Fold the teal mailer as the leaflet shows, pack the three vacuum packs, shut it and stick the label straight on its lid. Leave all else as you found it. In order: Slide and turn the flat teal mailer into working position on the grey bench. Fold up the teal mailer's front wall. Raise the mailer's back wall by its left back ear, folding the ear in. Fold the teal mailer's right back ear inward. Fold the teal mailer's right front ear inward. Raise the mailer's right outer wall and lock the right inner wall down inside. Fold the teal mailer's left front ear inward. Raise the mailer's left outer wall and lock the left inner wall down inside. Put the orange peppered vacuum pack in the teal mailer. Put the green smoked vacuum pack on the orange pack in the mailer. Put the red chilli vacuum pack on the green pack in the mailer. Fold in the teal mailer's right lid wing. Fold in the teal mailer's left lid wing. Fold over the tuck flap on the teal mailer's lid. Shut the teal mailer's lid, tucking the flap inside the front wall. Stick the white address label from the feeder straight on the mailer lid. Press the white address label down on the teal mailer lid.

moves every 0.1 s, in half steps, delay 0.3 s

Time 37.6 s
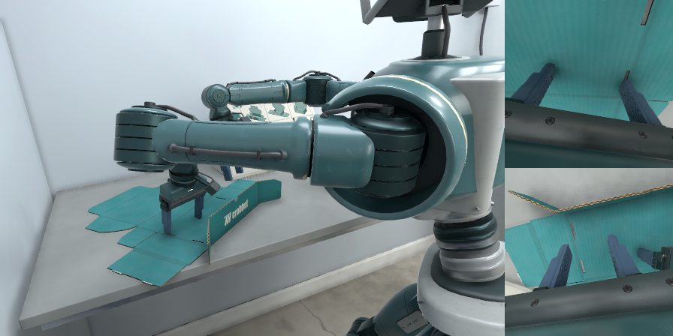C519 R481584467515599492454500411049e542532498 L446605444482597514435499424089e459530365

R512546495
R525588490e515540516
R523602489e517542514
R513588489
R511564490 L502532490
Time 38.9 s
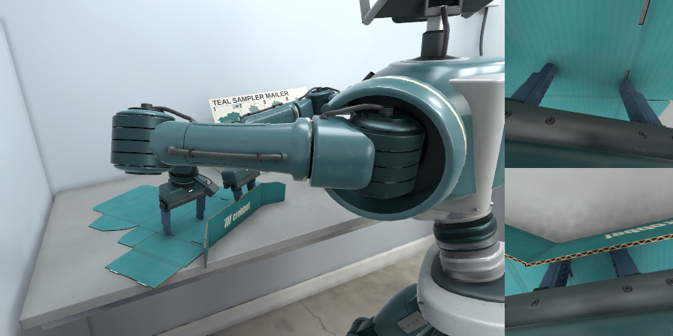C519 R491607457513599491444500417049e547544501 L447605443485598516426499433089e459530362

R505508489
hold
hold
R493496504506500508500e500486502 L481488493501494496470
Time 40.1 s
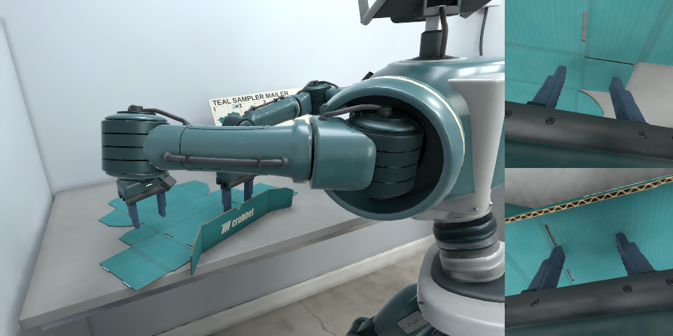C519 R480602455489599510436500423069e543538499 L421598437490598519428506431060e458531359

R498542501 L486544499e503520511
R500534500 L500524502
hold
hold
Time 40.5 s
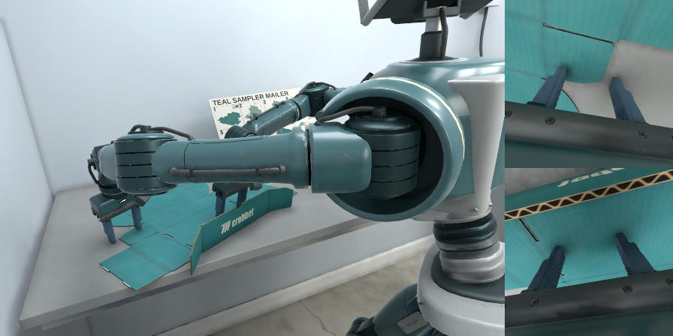C519 R476606456478596519436500423070e542539497 L411605435489597520432507427059e459537365

L505518503501500496500
L511512507
L516512512
L520512517
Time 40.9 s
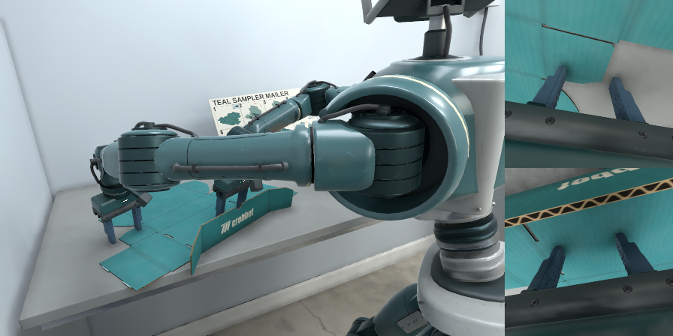C519 R476606456478596519436500423070e542538497 L411606435488597519432506427060e459537365

L518512519
L515510516
L513496513
L509482513
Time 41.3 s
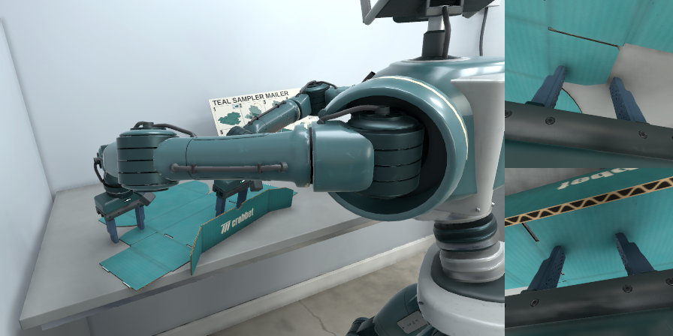C519 R476606456478596519436500423070e542539497 L413606437488597518433505426061e459537365

L510466517503500497500
L507466512
L491492494
L478524480
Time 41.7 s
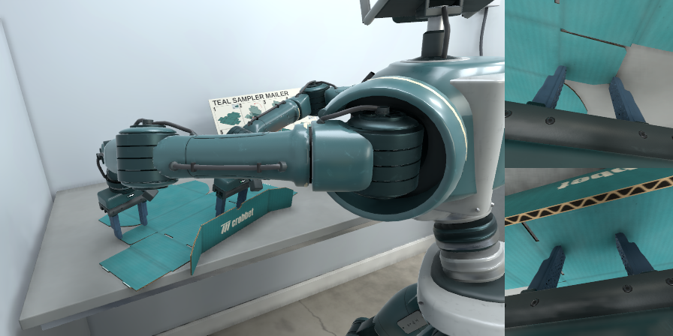C519 R476606456478596519436500423070e542538497 L416601439489598519432507427060e459535365

L481542483
L493540496
L502526507
L509506514
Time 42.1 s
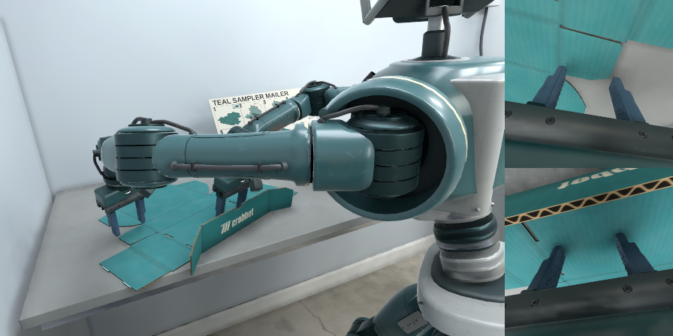C519 R476606456478596519436500423070e542538497 L413603436489598520433507426060e459536364

L512490517e501484506
L510474517
L515462524
L515466522500500500460
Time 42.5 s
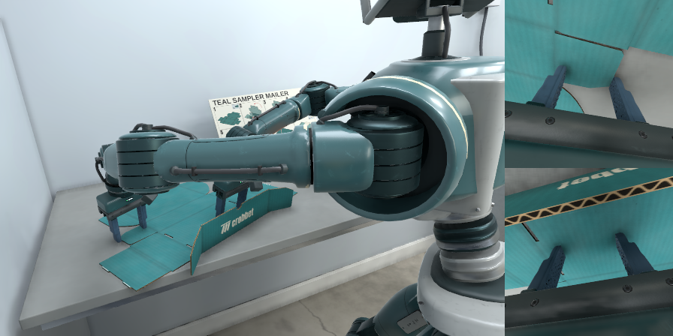C519 R476606456478596519436500423070e542538497 L414605437489598519433506426061e459536365

L518478527495498505460
L520494529488496507460
L517502525490498506460
L511506515495500503464
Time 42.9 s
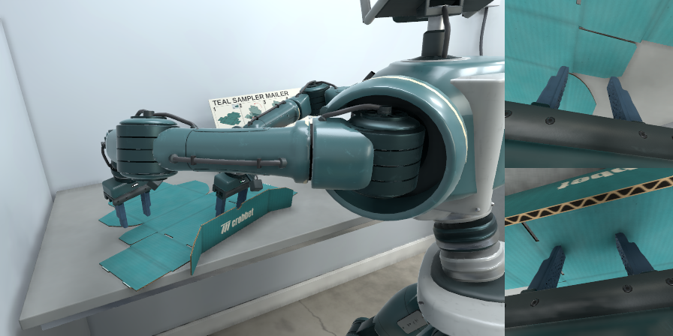C519 R476606456478596519436500423070e542538497 L419597442487598518433505426045e459532367

L504506507
hold
hold
hold
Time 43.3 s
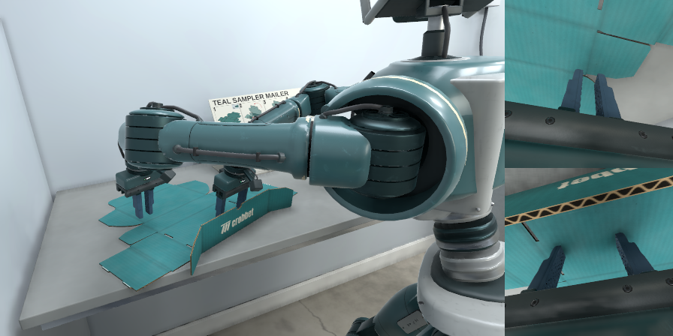C519 R476606456478596519436500423070e542538497 L422597446484598513434499425009e461531371

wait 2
L495506503
L493508502
L493508502
L496506501
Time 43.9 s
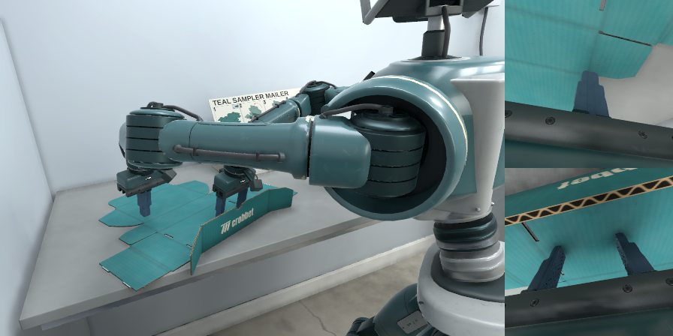C519 R476606456478596519436500423070e542538497 L422597446484598513434499425000e461531371

hold
hold
L492504498502500499540
L478506480508502494540
L464508462511502488540
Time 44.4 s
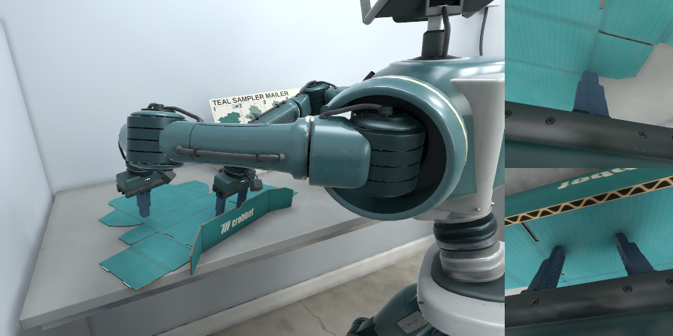C519 R476606456478596519436500423070e542538497 L421598446484598513434499425000e461531372

L457514459508502492540
Re499516498 L461520464503502497540e496508481
L472524473500500500533
L478524480
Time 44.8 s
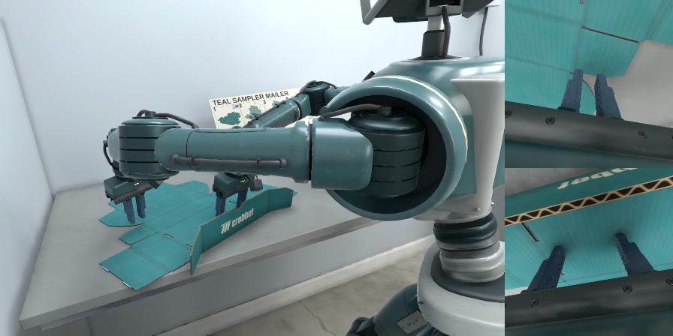C519 R476606456478596519436500423070e542538497 L415599439489597520433508426027e459534365

L490526491
L496522501
L502518507
L506514510
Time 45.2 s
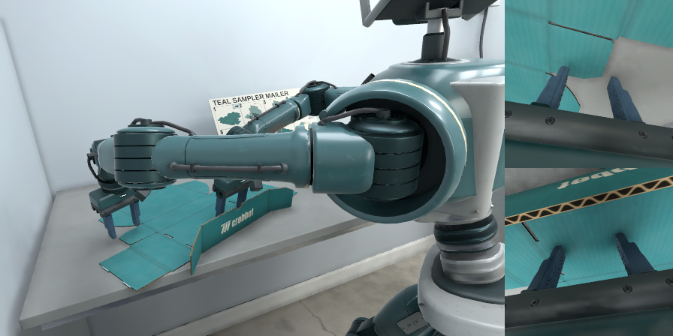C519 R476606456478596519436500423070e542538497 L411603435489597520433508426060e459536363

L509510514
L510508517
L509506514
L506506510
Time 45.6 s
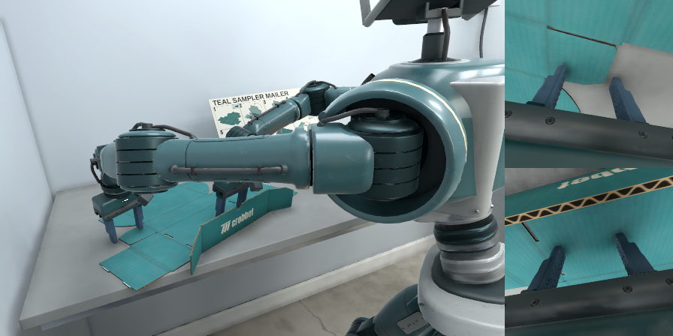C519 R476606456478596519436500423070e542538497 L413605436489597520433507426060e459537364

hold
hold
R500538500 L508504510
R500540500 L509502513503502495500
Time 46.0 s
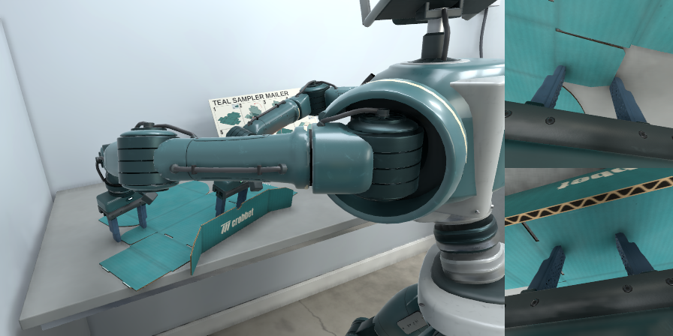C519 R476606456478596519436500423070e542538497 L414605437488597519433506426061e459537365

L511492515506502493500
L511480515508502492500
L512472517509504490500
L514470518509504490500
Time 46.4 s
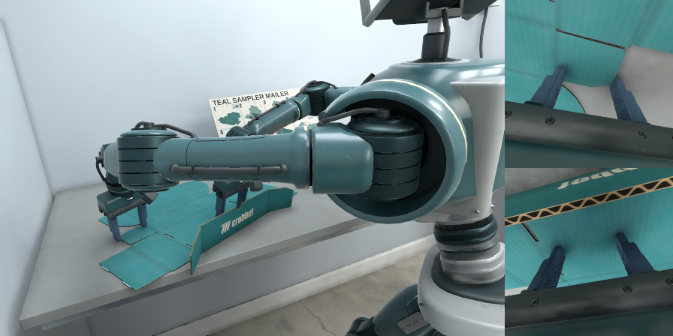C519 R476606456478596519436500423070e542538497 L414605438489597520433508426063e459537365

L518470521
L517476523
L514490518
hold
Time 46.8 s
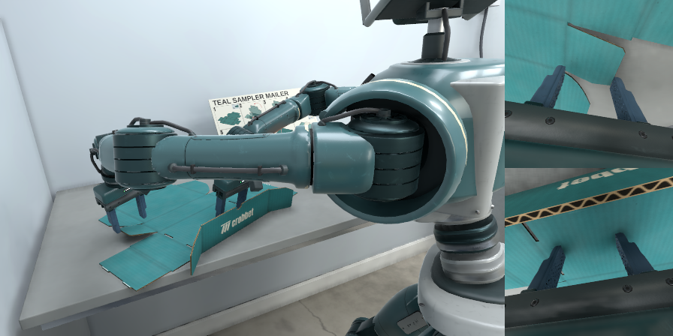C519 R476606456478596519436500423070e542538497 L415597439492597524433513427062e459534363

hold
hold
hold
L507506514498500500500
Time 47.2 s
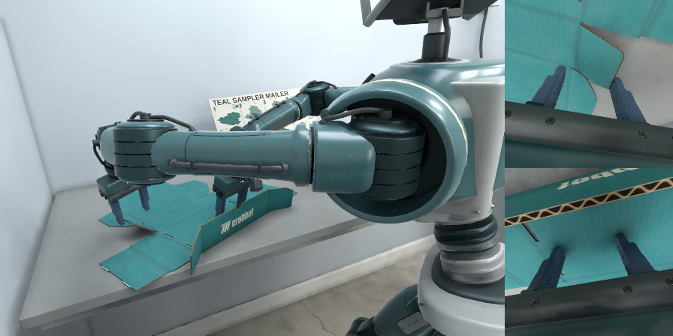C519 R476606456478596519436500423070e542538497 L417595441493597524432514428061e459533364

L513508522495500503460e504490519
L517510525490498508460
L513512522485496511460
L510512519487498509460
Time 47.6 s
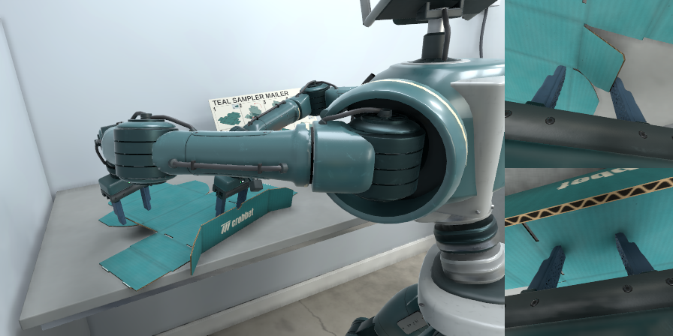C519 R476606456478596519436500423070e542538497 L419595442492597523432512427060e459532365

L505508514492498506460
L501506506495498503467
hold
hold
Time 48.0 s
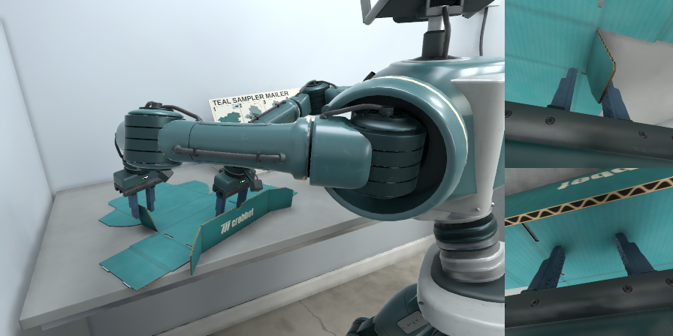C519 R476606456478596519436500423070e541538497 L421596446484598514434500425024e461531371

hold
hold
L504496493
L512488484
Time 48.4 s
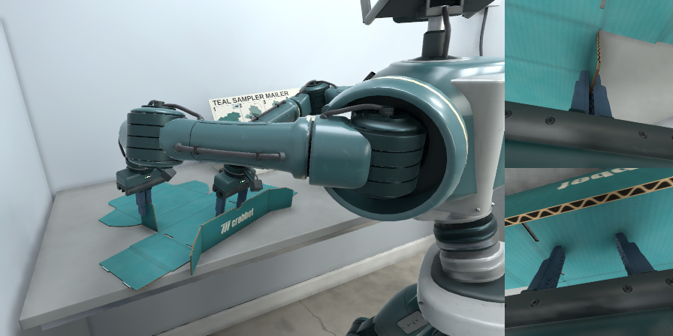C519 R476606456478596519436500423070e541538497 L422596446484598513434499425002e461530372

L525482475496500493500
L534482469489502487500
L541488469487504485500
L545494466487504485500e497482485
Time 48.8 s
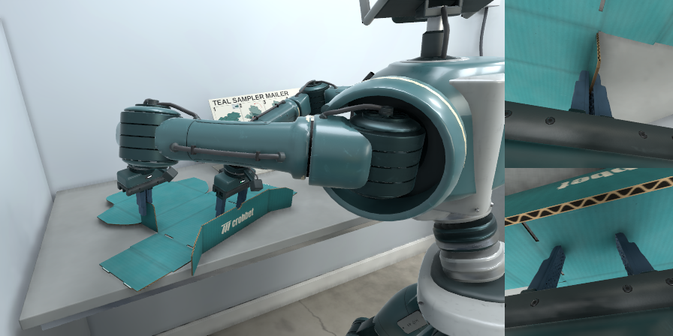C519 R476606456478596518437500422070e542538497 L424595443483598514435500424003e460528367

L548504464488504483500
L548514464486506482500
L548526464484506482500
L545536468485504484500
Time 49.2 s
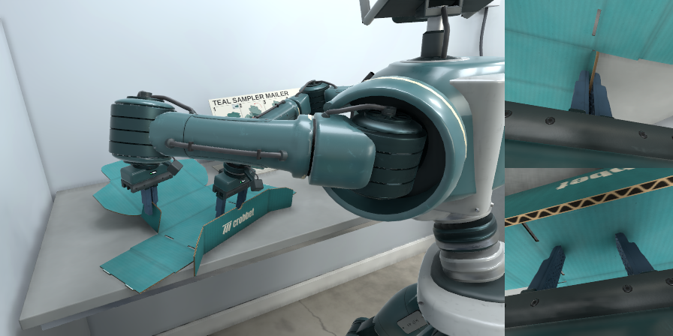C519 R476606456478596518438500422070e541538497 L431592437490599508436500423003e459525362

L538544472494504492500
L528550478501506502500
L518554486508504510500
L510554494513502515500
